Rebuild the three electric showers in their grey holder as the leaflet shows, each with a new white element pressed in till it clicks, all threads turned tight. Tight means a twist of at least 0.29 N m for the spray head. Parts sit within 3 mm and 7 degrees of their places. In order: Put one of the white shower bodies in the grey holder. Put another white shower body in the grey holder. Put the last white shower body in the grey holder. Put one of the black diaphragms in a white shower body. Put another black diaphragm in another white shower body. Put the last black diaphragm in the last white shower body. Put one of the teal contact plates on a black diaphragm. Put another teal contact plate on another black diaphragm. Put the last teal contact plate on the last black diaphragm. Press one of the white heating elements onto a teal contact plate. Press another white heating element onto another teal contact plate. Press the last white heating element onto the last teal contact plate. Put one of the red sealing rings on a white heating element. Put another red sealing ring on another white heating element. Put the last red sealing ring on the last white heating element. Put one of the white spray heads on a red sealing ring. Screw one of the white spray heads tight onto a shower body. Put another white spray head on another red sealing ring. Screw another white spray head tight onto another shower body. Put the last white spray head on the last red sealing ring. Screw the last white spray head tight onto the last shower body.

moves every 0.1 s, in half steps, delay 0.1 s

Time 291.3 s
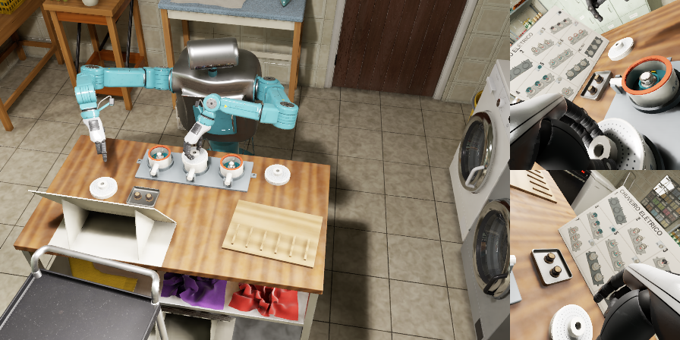C545 R361814584500600500529500404046t515505625i515589625m506543575e335791672 L445828599500600500576500565028t517474624i521431625m504432624e537793611

L502504499500596500500
L502504499500596500500
L502506499501596502500
L502506499500598500500
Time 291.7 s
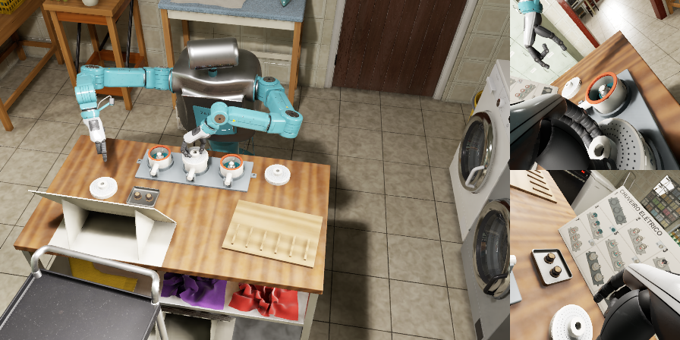C545 R361814584500600500529500404046t515505625i515589625m506543575e335791672 L445828599501600500600500510028t517474624i521431625m504432624e537800610

L500506500500592500500t501472490i499519494m500509497
L500506500500558500500t500490498i500507499m500503499e459508494
L500504500500522500500t500501500i500499500m500499500
Lt500501500i500499500
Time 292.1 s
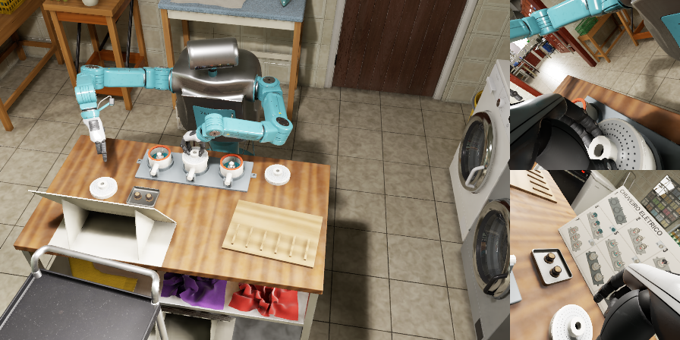C545 R361814584500600500529500404046t515505625i515589625m506543575e335791671 L445829599500600500588500452029t518475624i522430625m504432625e527805607

L500506500500502500500t500502500i500498500m500498500
Lt500502500i500498500m500498500
Lt499506500i500494500m500494500
Lt498511500i500489500m500491500
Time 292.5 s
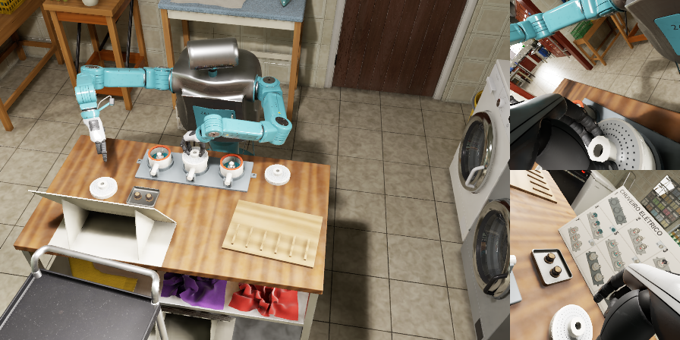C545 R361814584500600500529500404046t515505625i515589625m506543575e335791672 L445829599500600500587500451033t518477624i522428625m504429625e527805607

Lt497512500i499488500m500494501
Lt497510500i499489500
L502502499500494500500t497508500i499492500m500498501
L501500497500460500500t498511499i500491499m501492500
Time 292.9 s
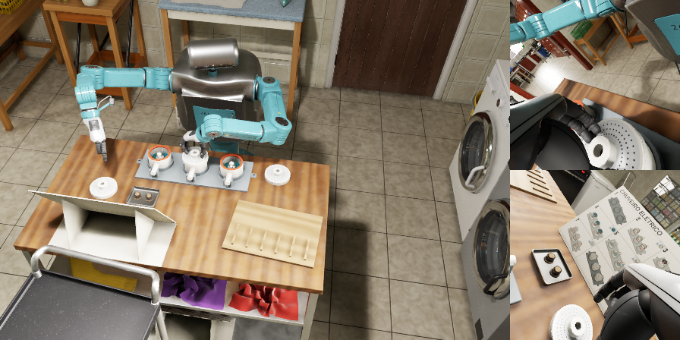C545 R361814584500600500529500404046t515505625i515589625m506543575e335791672 L445829599500600500587500451052t516487624i521417625m504422625e527805607

L501498497500424500500t499513500i500491500m501484500
L501498497500406500500t501512500i500489500m500477499
L500496500500404500500t501507501i500494501e543452516
L498496501501404502500t501502500i500499500m500491499
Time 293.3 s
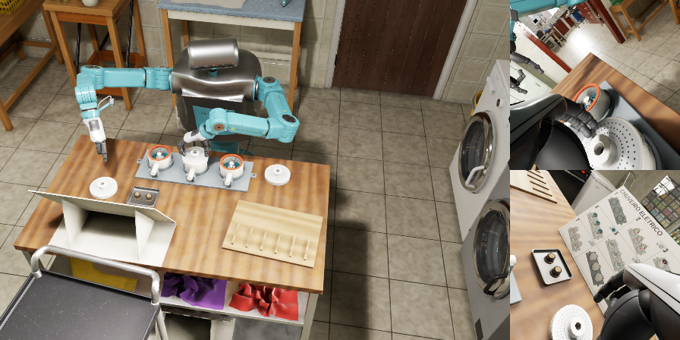C545 R361814584500600500529500404046t515505625i515589625m506543575e335791672 L445829598501600499600499503083t514502624i521404625m504404625e537799610

L498498501501404502500m500502500
L498500501501404502500m500505501
L500498500501410502500t500502500i500497500m500502501
L500498500499442503500
